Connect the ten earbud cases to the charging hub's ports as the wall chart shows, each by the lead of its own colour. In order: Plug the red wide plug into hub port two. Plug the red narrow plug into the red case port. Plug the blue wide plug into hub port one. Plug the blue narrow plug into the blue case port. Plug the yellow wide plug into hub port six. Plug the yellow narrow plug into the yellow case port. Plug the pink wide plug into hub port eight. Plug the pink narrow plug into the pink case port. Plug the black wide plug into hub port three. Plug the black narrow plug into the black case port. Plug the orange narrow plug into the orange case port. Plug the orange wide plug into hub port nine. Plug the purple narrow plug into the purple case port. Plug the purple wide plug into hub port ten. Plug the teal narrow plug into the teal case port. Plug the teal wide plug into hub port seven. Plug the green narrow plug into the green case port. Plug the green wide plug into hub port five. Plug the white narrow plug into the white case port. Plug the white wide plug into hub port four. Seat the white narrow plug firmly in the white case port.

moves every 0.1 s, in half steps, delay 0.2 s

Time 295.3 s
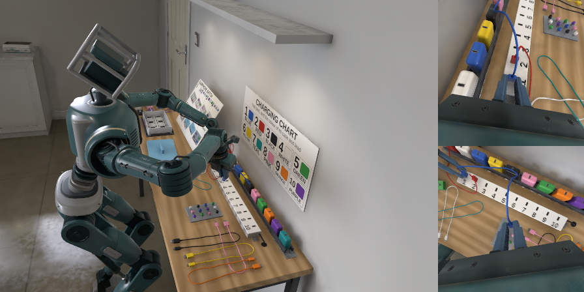C529 R516688522520594528582499443011e477633437 L514721586521573435405500469016e437661653

hold
hold
hold
hold
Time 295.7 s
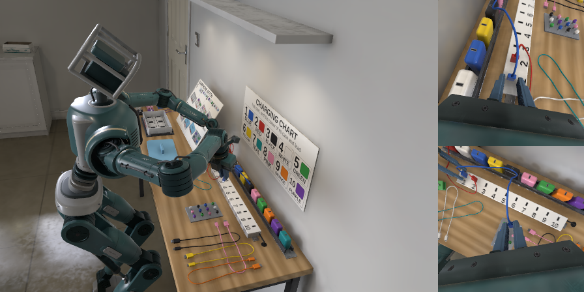C529 R516688522520594528582499443011e477633437 L514721586521574436405500469026e437661652

hold
R504506530502496499500 L493472511503498501500
R509510567505488497500 L482444524505494501500
R511514602509476492500 L470420529515476505500
R515516621515464489500e550500573 L458418515524458514500
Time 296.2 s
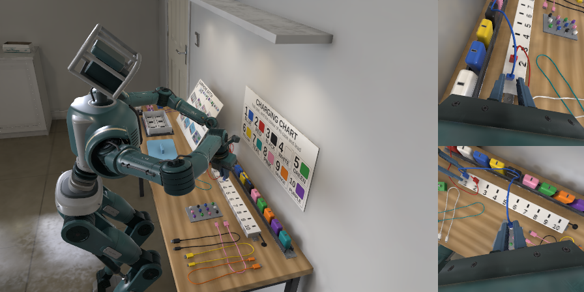C529 R517689528520593530584500446011e481632441 L512716588522575438405500467026e435657655

R518520626521454488500e547512577 L450420490529448518500
R520522625525448488500e541526571 L443436471529448522500
R522524621528444488500 L436448449529448525500
R524526613532442491500 L427454431525446527500
